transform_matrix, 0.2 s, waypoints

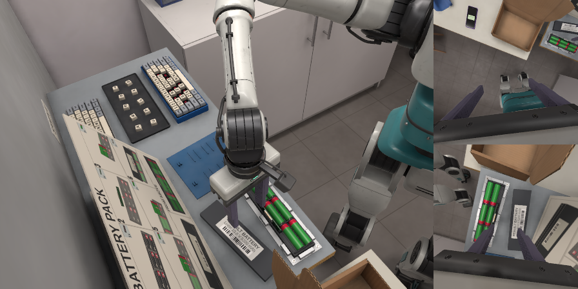R 451 -349 55, -1 0 -100, 94 -35 -1, 64. L 291 92 326, 0 0 -100, 0 -100 0, 128. Base. Camera 766 -168 719, -51 -39 -77, -52 85 -8
right matrix: 0.351 0.936 -0.009 0.451 0.936 -0.351 -0.003 -0.349 -0.006 -0.007 -1.000 0.055; gripper: 0.064
left matrix: 1.000 0.002 0.002 0.291 0.002 -1.000 -0.002 0.092 0.002 0.002 -1.000 0.326; gripper: 0.128
base: 0.000 0.000 0.000

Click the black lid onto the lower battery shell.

right matrix: 0.293 0.956 -0.005 0.492 0.956 -0.293 0.005 -0.346 0.003 -0.006 -1.000 0.052
left matrix: 1.000 0.002 0.001 0.291 0.002 -1.000 -0.003 0.092 0.001 0.003 -1.000 0.325
